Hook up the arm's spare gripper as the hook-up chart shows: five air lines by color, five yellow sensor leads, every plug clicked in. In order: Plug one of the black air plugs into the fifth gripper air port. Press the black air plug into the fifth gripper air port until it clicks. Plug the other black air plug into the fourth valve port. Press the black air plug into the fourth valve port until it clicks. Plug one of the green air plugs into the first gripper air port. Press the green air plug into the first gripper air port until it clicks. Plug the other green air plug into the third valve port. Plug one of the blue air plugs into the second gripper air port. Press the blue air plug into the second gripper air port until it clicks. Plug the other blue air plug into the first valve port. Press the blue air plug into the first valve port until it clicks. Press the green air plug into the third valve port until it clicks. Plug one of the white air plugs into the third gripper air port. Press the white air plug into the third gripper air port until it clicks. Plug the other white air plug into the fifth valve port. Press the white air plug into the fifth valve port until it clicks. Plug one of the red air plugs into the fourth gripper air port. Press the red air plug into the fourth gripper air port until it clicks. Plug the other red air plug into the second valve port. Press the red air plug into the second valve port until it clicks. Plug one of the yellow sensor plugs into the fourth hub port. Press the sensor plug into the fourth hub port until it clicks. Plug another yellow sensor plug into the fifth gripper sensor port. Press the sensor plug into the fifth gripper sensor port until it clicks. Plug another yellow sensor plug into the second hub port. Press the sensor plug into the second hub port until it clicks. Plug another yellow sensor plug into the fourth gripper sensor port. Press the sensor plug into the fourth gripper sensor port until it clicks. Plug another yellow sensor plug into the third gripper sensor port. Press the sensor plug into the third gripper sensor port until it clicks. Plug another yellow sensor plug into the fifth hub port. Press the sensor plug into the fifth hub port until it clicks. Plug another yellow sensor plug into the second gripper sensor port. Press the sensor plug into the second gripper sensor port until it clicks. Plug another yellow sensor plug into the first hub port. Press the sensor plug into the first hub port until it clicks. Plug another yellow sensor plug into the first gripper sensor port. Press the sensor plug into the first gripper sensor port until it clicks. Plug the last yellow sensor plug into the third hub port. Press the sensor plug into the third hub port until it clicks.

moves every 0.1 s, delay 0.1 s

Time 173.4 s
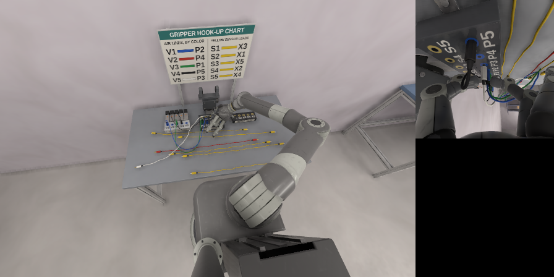C559 R506709415432573505488496401019t500478657i530624657m500520660r470623658e606627334

Rt500504500m500494500
Rm500495500
Rt500499500m500495500
Rt500502498m500494497
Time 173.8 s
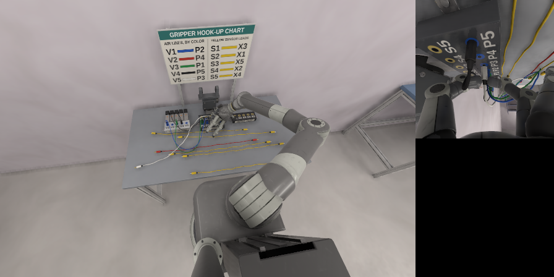C559 R506709415432573505488496401009t500482658i530624657m500514661r470624657e606627334

Rt500509494i500495505m500484490r500495504
Rt500516490i500493506m500476483r500493506
Rt500518489i500493506m500474482r500493506
Ri500492506r500492506
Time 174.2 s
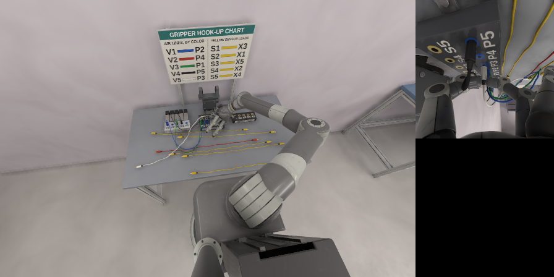C559 R506709415432573505488496401006t500483657i530621660m500512659r470621660e606627334

Rt500516491i500492506m500476484r500492506
Rt500513493i500492506m500480488r500492506
Rt500510495i500492505m500485492r500492505
Rt500509496i500492505m500487493r500492505
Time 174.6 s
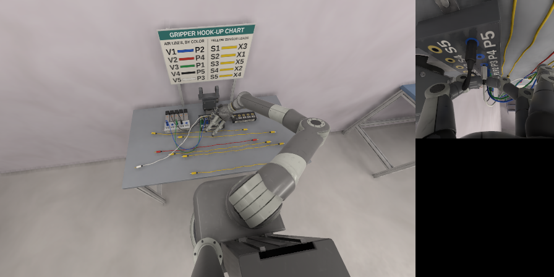C559 R507709415432573505488496401005t500483658i530612667m500512660r470612667e606627334

R500502500i500493504r500492505
R500503500i500493504r500492504
R500505499t500510494m500484490
R501508499t500512493i500496502m500481488
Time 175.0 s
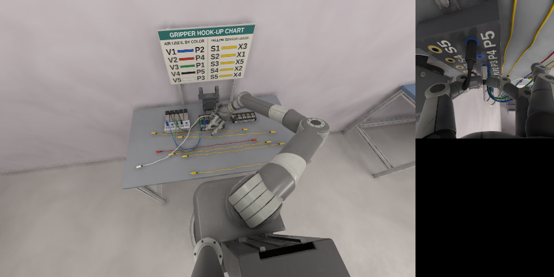C559 R506709415432573505488496401005t500483658i530603673m500512660r470602673e606627334

R501511499t500514492m500478487r500496502
R500513500t500515491i500498501m500476485r500496502
R500512500t500517490i500498501m500474483
R500509499t500517490m500472482
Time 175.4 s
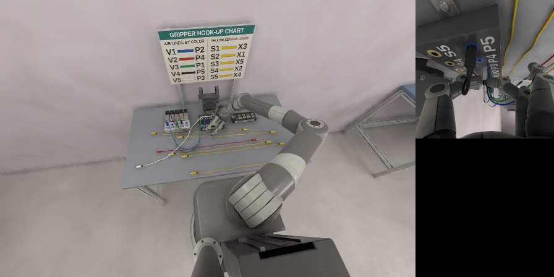C559 R507711416432573506488497401006t500484657i530599675m500513660r470597676e606628335

R500507499
R500503499i500499500
R500501499
R500499499
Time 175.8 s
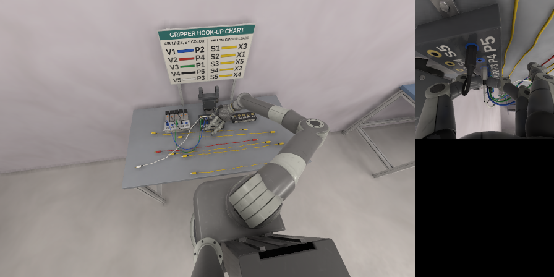C559 R507711415432573506488497401005t500484658i530597676m500512660r470595676e606628334

Rt500518489i500498501
R499499500
Rt500517490i500497501m500474483r500499500
Rm500475483
Rt500513492i500496501m500480487r500496501
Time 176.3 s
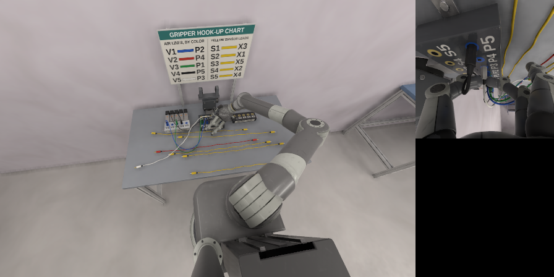C559 R507710415432573505488496401005t500484658i530594677m500512661r470594677e606627334

Rt500511494m500483490r500497501
Rt500507496i500507497m500489493r500507497
Rt500498499i500517491m500501497r500517491
Rt500492501i500523487m500509499r500523487
Rt500491501i500518489m500511500
Rt500491501i500515490m500511501r500515490
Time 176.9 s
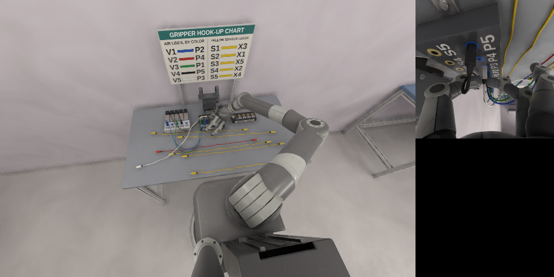C559 R507710415432573505488496401009t500482658i530606670m500514659r470606670e606627334

Rt500496499i500511492m500505500r500511492
Rt500499499i500509493m500501500r500509493
R501500500
hold
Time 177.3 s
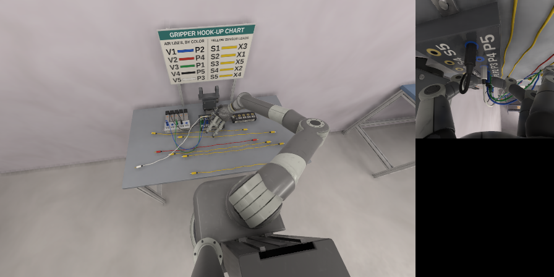C559 R507710415432573505488496401025t500475658i530623659m500523660r470623659e606627334

R503499500
R506496499
R509493499
R513489499
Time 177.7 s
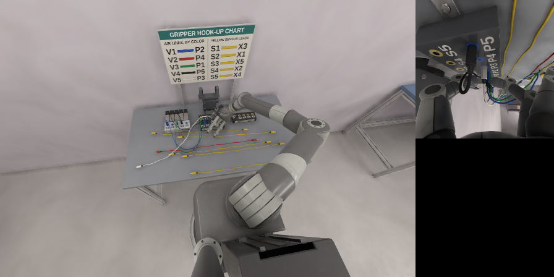C559 R508710415432573505488496401024t500475658i530625657m500523660r470624657e607627333

R517485498
R519478498
R519472498
R515467497e509483490
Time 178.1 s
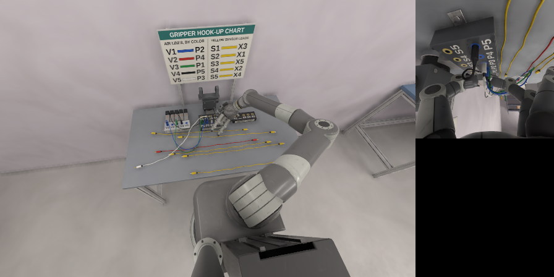C559 R515703414432573506488497401024t500475658i530625657m500523660r470624657e611622330

R509465496499499500500e507482492
R496469491499498500500
R483477487499498500500
R470487481499497500500
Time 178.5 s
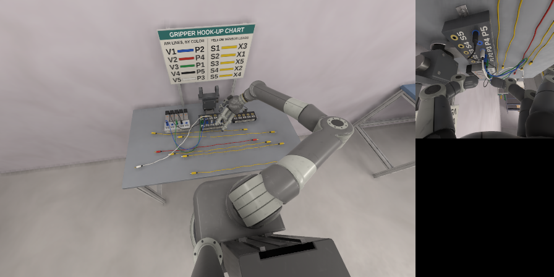C559 R519689413432573505488496401024t500475658i530625657m500523660r470624657e614614326

R462494476499496500500
R457500473499496500500
R456502473499496500500e490495512
R455502473499495500500e488496514
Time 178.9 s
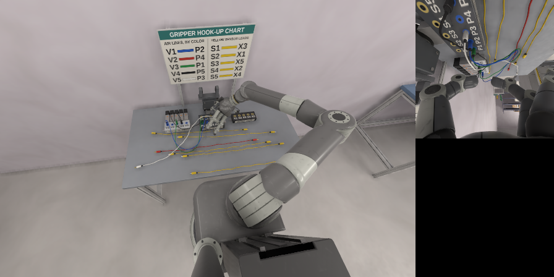C559 R503684402432573500494495400024t500475658i530625657m500523660r470624657e611608329

R455502472499496500500e487496515
R455501472499496500500e484493517
R456502472499496500500e481494519
R456502473499496500500e478493520
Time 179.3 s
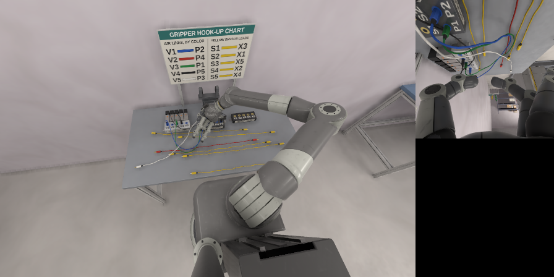C559 R483685389433574495500493400024t500475658i530625657m500523660r470624657e605605336

R455501473499496501500
R455502472499496501500
R456502472499496500500
R456501473499496500500
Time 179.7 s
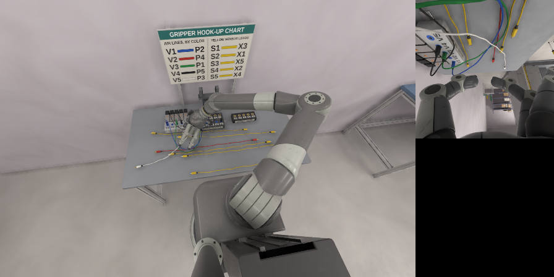C559 R462686377433573489506492401024t500475658i530625657m500523660r470624657e593602345

R456501473499496500500
R456502472499496500500
R455502472499496500500
R455502472499496500500e458496517
